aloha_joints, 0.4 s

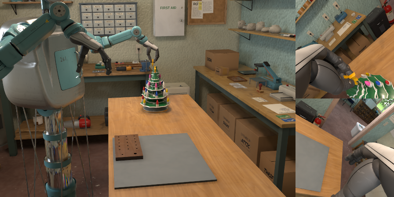R joints 48 67 -16 119 68 -96 33, 429 -371 413, 0 0 -100, 100 0 0, 96, tips 15 -12 123, 21 106 124, 4 106 125. L joints -10 66 34 88 60 -73 7, 381 645 284, 0 0 -100, -92 -38 0, 3, tips 16 -37 124, 24 -55 126, 7 -56 125. Torso joints 510. Base. Camera 914 -1379 619, -26 93 -28, 96 27 -2
[-0.179, 1.151, 0.600, 1.543, 1.052, -1.268, 0.117, 0.03, 0.016, -0.037, 0.124, 0.024, -0.055, 0.126, 0.007, -0.056, 0.125, 0.837, 1.174, -0.287, 2.077, 1.179, -1.671, 0.576, 1.00, 0.015, -0.012, 0.123, 0.021, 0.106, 0.124, 0.004, 0.106, 0.125, 0.510, 0.000, 0.000, 0.000]

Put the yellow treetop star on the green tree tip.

[-0.067, 1.231, 0.481, 1.319, 1.139, -1.190, -0.015, 0.00, 0.018, -0.050, 0.120, 0.023, -0.049, 0.123, 0.006, -0.050, 0.122, 0.837, 1.174, -0.287, 2.077, 1.180, -1.671, 0.576, 1.00, 0.015, -0.012, 0.123, 0.021, 0.106, 0.124, 0.004, 0.106, 0.125, 0.509, 0.000, 0.000, 0.000]
